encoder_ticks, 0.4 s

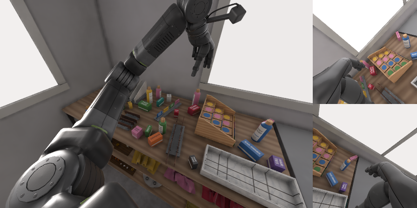R joints 109 33 -76 81 -106 91 -134, 571 -166 448, 0 0 -100, 100 0 0, 96, tips 15 -12 123, 21 106 124, 4 106 125, -13 107 122, -28 104 102. L joints 98 39 -51 91 66 -108 40, 515 228 477, 0 0 -100, -100 0 0, 96, tips 15 12 123, 23 -106 124, 6 -106 125, -10 -40 66, -22 -39 60. Torso joints 335. Base. Head 42 36. Camera 65 57 642, 59 54 -60, 67 -74 -1
3287,2421,1185,2968,839,3081,523,96,15,-12,123,21,106,124,4,106,125,-13,107,122,-28,104,102,3166,2493,1469,3084,2804,818,2506,96,15,12,123,23,-106,124,6,-106,125,-10,-40,66,-22,-39,60,335,0,0,2048,2525,2458

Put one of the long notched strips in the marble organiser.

3288,2416,1184,2966,838,3083,526,96,15,-12,123,21,106,124,4,106,125,-13,107,122,-28,104,102,3164,2498,1471,3085,2806,819,2503,96,15,12,123,23,-106,124,6,-106,125,-10,-40,66,-22,-39,60,335,7,-63,2038,2525,2458
